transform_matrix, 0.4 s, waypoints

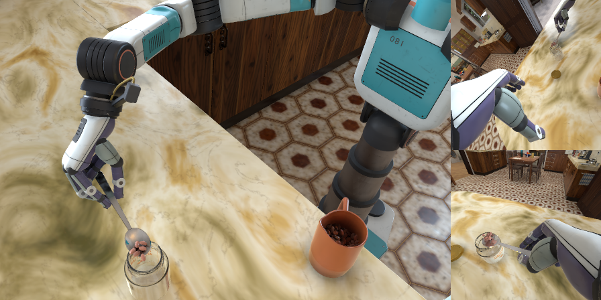R 683 -155 130, -10 52 -85, 99 -3 -13, 7, tips 16 36 122, 23 60 122, 6 56 122, -8 29 64, -17 31 57. L 527 312 285, 0 0 -100, -87 50 0, 93, tips 15 10 122, 21 -103 119, 4 -105 123, -13 -106 119, -28 -102 98. Camera 810 234 658, -48 -48 -73, -75 65 6
right matrix: 0.096 0.991 -0.098 0.683 0.851 -0.030 0.524 -0.155 0.516 -0.133 -0.846 0.130; gripper: 0.007; thumb: 0.016 0.036 0.122; index: 0.023 0.060 0.122; middle: 0.006 0.056 0.122; ring: -0.008 0.029 0.064; little: -0.017 0.031 0.057
left matrix: -0.496 -0.868 -0.001 0.527 -0.868 0.496 0.001 0.312 0.000 0.001 -1.000 0.285; gripper: 0.093; thumb: 0.015 0.010 0.122; index: 0.021 -0.103 0.119; middle: 0.004 -0.105 0.123; ring: -0.013 -0.106 0.119; little: -0.028 -0.102 0.098

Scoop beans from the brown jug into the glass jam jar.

right matrix: 0.092 0.988 -0.120 0.684 0.965 -0.059 0.254 -0.144 0.244 -0.139 -0.960 0.156; gripper: 0.000; thumb: 0.019 0.053 0.115; index: 0.022 0.051 0.119; middle: 0.006 0.053 0.121; ring: -0.008 0.029 0.062; little: -0.016 0.031 0.058
